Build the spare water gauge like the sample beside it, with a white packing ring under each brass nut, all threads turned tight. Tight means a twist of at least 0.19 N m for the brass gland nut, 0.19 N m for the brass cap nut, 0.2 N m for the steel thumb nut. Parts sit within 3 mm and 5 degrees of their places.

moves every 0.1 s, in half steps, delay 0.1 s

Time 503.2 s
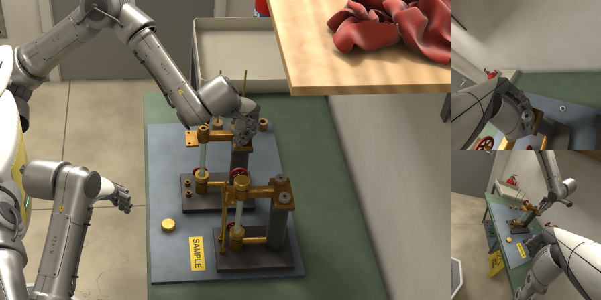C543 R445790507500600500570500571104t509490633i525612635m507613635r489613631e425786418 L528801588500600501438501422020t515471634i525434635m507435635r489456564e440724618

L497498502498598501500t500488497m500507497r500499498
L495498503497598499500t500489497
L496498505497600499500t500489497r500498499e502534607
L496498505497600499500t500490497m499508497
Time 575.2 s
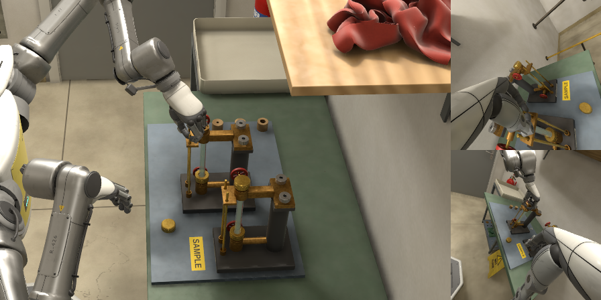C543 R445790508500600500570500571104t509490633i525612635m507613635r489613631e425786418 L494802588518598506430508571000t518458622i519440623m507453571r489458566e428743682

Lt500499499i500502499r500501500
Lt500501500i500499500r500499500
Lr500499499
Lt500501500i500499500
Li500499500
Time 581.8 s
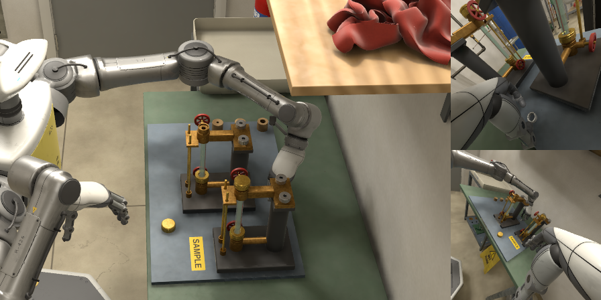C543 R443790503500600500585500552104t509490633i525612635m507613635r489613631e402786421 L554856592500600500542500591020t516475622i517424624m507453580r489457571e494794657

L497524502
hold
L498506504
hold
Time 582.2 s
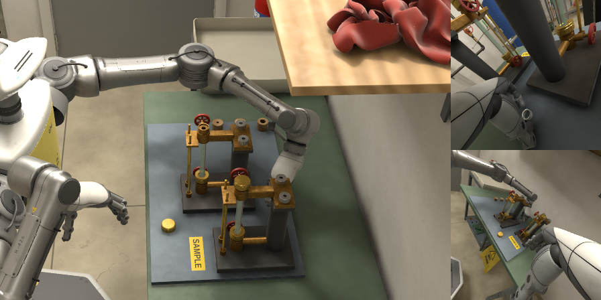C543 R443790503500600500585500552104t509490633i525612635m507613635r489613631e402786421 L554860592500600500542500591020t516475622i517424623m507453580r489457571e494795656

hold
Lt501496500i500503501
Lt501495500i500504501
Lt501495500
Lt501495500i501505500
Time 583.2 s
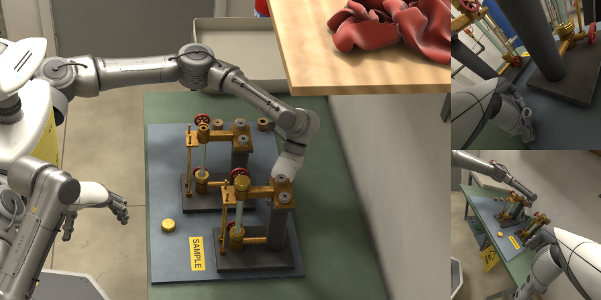C543 R443790503500600500585500552104t509490633i525612635m507613635r489613631e402786421 L554860592500600500542500591009t517466622i518429623m507453580r489457571e494796656

Lt500498499i500502499m500500499r500500499
Lt500496499i500503499m500500496r500500497
Lt500496499
Lt500497499m500500497r500500497
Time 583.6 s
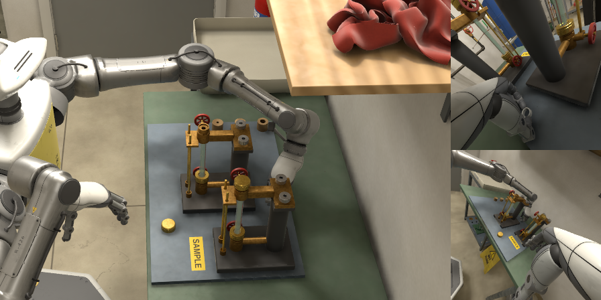C543 R443790503500600500585500552104t509490633i525612635m507613635r489613631e402786421 L554861592500600500542500591008t517465622i518430622m507453579r489457570e494796656

Lt500497499m500500497r500500497
Lm500500497r500500497
hold
Lt500497500m500500497r500499498
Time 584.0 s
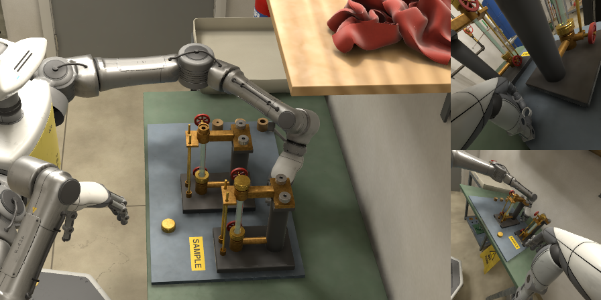C543 R443790503500600500585500552104t509490633i525612635m507613635r489613631e402786421 L554861592500600500542500591007t517464622i518430622m507453574r489457566e494796656

L498500504
L498492504
L498476504t500497499i501504499m500499499r500499498
L498454504
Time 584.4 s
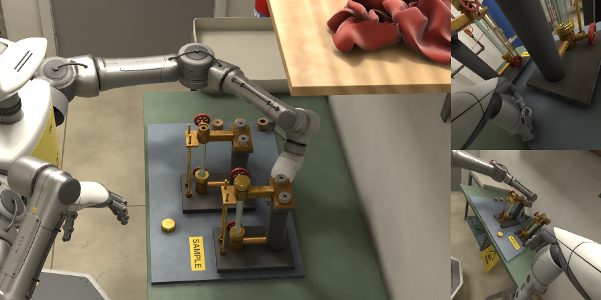C543 R443790503500600500585500552104t509490633i525612635m507613635r489613631e402786421 L554860592500600500542500591007t517464622i518430623m507453571r489456564e494795657

L497430502t500498499i501503499r500499500
L498406501i500503500m500500501e499452494
L497392502m500501502r500500502e498444492
L497386502t500497499e497444488
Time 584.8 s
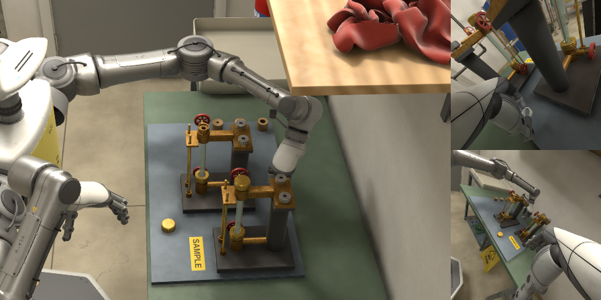C543 R443790503500600500585500552104t509490633i525612635m507613635r489613631e402786421 L554846592501600500542500591008t517465622i518430623m507452571r489455563e493788658

L495386503500496500500e495446491
L489384502500492500500e493444495
L479386503500486500500e485442511
L465390504500476500500e475438533
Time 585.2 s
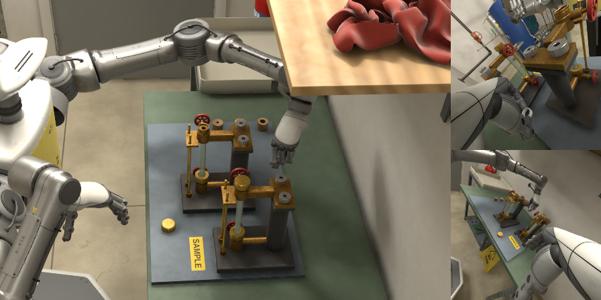C543 R443790503500600500585500552104t509490633i525612635m507613635r489613631e402786421 L553821592501600500540500592007t517464622i518430624m507453573r489455565e492775658

L449398504500464500500
L432410507498450501500
L419428507498438501500
L410450508498434501500t500497499i501504498e422438586
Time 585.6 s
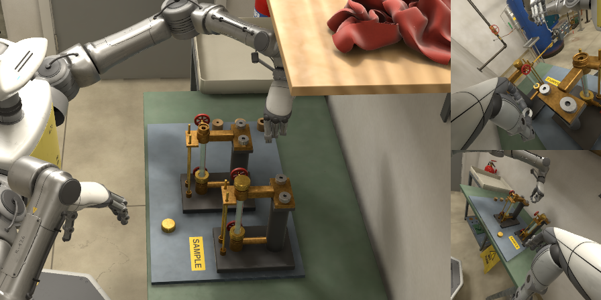C543 R443790503500600500585500552104t509490633i525612635m507613635r489613631e402786421 L543799592501600501514499599007t517464622i518430624m507453573r489455565e482761671

L409466506498432501500t500496499e417438576
L408476504497432499500t500496499i501505498m500499499r500500499
L407482503497432499500t500496499
L408484504498432501500t499496499m500500498
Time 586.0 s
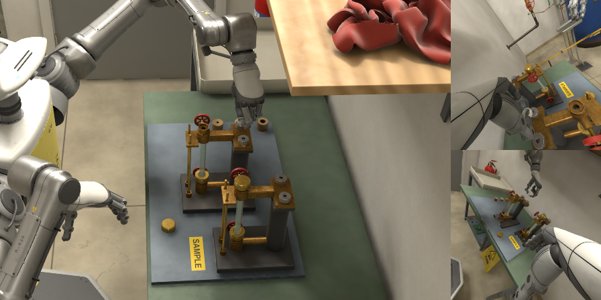C543 R443790503500600500585500552104t509490633i525612635m507613635r489613631e402786421 L524790593501600501463500593007t517464622i518431623m507453572r489455564e464747688

L412490504498434501500t499496499m500500499r500500499
L421500504498440501500t499496499
L444512502498456501500t499496499e478480501
L471524503499478503500t499496499
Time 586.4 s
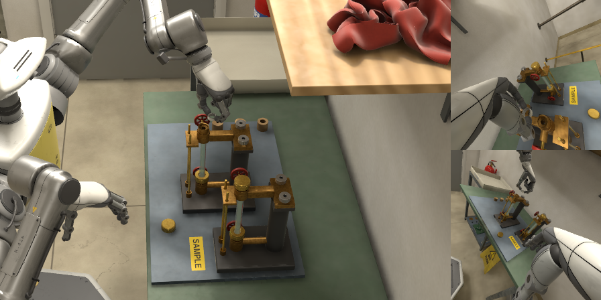C543 R443790503500600500585500552104t509490633i525612635m507613635r489613631e402786421 L505789594502600500424501565007t517465622i518431623m507452571r489455563e452740694

L489524502t499496499
Lt499496499i500503499
L498502501500500500500t499497499m500500501r500500501
Lt499497499
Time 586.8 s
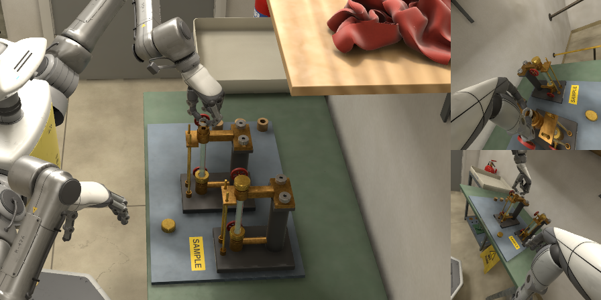C543 R443790503500600500585500552104t509490633i525612635m507613635r489613631e402786421 L501793594501600500418501557007t517465622i518431623m507452571r489455563e451739694

Lt499497499m500500502r500500502
L499502503t499497499
L499510503t499497499
L499514503t499497499
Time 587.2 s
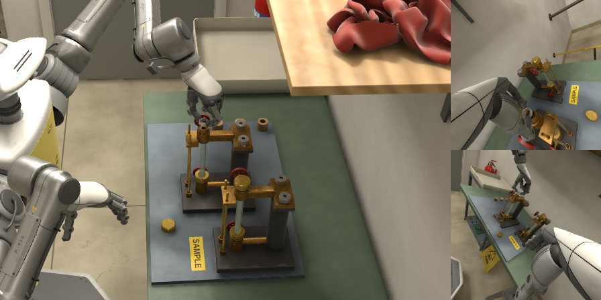C543 R443790503500600500585500552104t509490633i525612635m507613635r489613631e402786421 L501793594501600500418501557007t517465622i518431623m507452573r489455565e451739693

L499512503t499497499
Lt499497499
L497502502t499497499
Lt499497499
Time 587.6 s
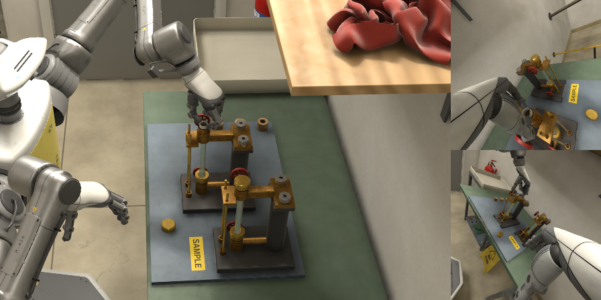C543 R443790503500600500585500552104t509490633i525612635m507613635r489613631e402786421 L502796594501600500418501557007t517465622i518431623m507452573r489455565e452740694

Lt499497499
Lt499497500
Lt499498500i500501500
Lt500500499i500501500
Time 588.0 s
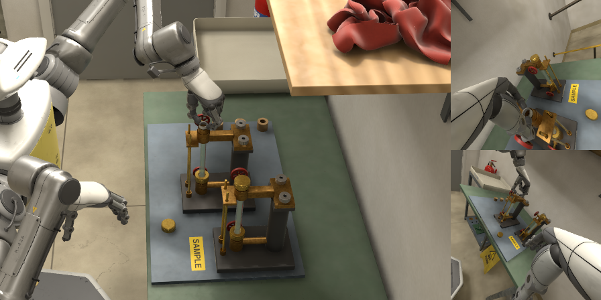C543 R443790503500600500585500552104t509490633i525612635m507613635r489613631e402786421 L501796594501600500418501557007t517465622i518431623m507452573r489455565e452741694

Lt500500499i500499500
Lt500501500
Lt500501500i500499500
Lt500502500i500499500
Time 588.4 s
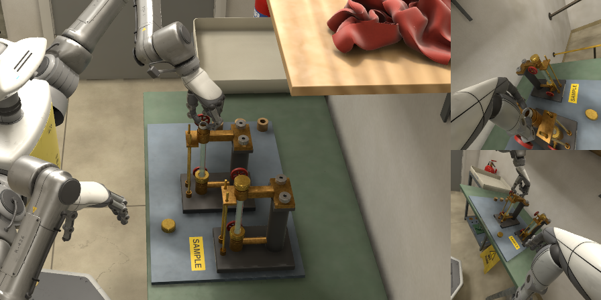C543 R443790503500600500585500552104t509490633i525612635m507613635r489613631e402786421 L501796594501600500418501557009t517466622i518429623m507452573r489455565e452741694

Lt499505500i499495500
Lt499506500m500501503r500501503
Lt499505500m500501505r500501505
Li500500501m500500506r500501505
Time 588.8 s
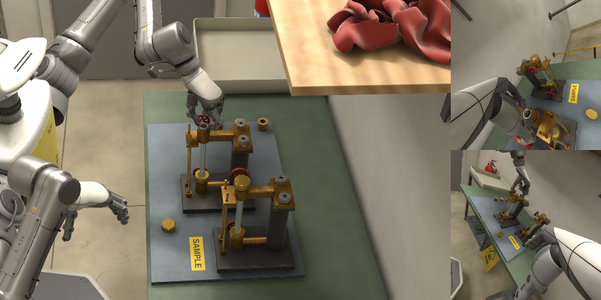C543 R443790503500600500585500552104t509490633i525612635m507613635r489613631e402786421 L501796594501600500418501557015t516470622i517425623m507452574r489455566e452741694

L499492503i500501500m500500504
L499480503
L498464501r500500501
L497448502
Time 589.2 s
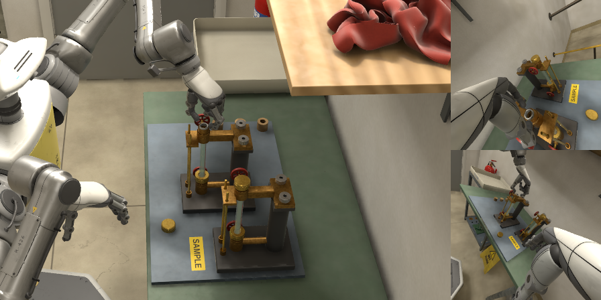C543 R443790503500600500585500552104t509490633i525612635m507613635r489613631e402786421 L502794594501600500418501557018t516473622i517425624m507453580r489456571e452740694

L496444500
L498454501
L498470501m500500501
hold
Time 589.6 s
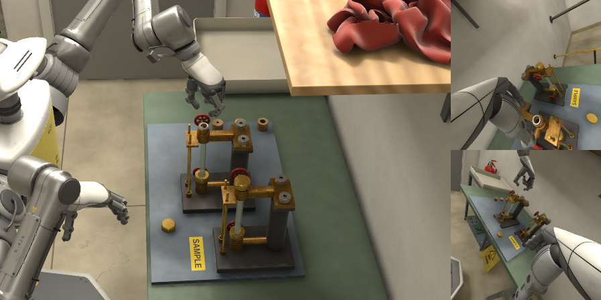C543 R443790503500600500585500552104t509490633i525612635m507613635r489613631e402786421 L501784594501600500418501557018t516473622i517426624m507453580r489456571e449737693

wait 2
L497498502
hold
Lt499503503i500495504m499500504
Lt497513510i501483511m499495524
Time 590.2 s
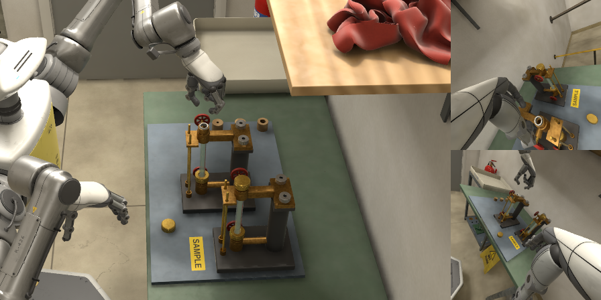C543 R443790503500600500585500552104t509490633i525612635m507613635r489613631e402786421 L501782594501600500418501557018t516473622i517425624m507453580r489456571e449737693

Lt495526512i505471512m498470547
Lt494530507i507470506m500443547
Lt496524501i506484501m500447529
Li504492499m503462508
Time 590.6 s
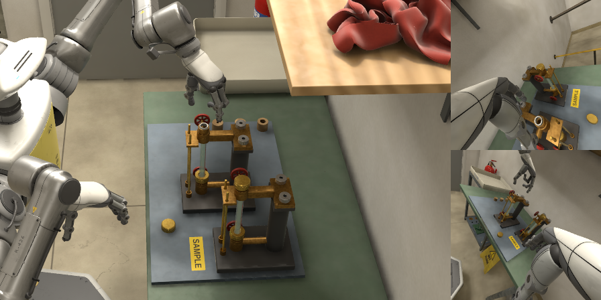C543 R443790503500600500585500552104t509490633i525612635m507613635r489613631e402786421 L501782594501600500418501557069t511497634i521396636m504427627r489456571e449737693

Lt499506499m501483500
hold
Lm500497500
B500499501
